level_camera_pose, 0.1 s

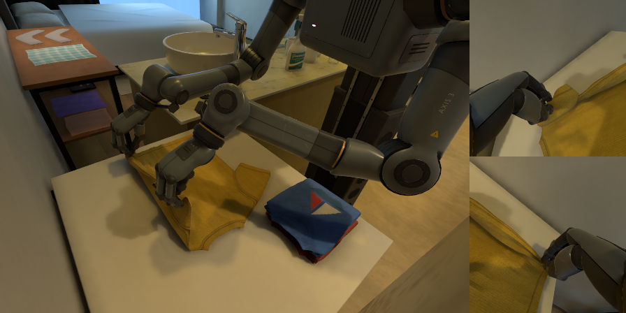R -277 452 547, -8 99 -7, -78 -11 -62, 0, tips 18 48 119, 24 55 124, 6 56 124, -13 52 121. L -103 397 343, -8 99 -8, 76 11 64, 0, tips 18 -46 120, 25 -59 125, 6 -57 124, -13 -53 121. Base. Camera 1274, 4 64 77, 100 -6 0
R431613387492599493422489438000t500500500i500500500m500500500r500500500 L474599336492599492576511564000t500500500i500500500m500500500r500500500 B500500500

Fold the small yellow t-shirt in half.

R432611388489599490423485438000t503515493i499488495m500494497 L476598337489599491577514563000t502483492i499516494m500507496r500499500
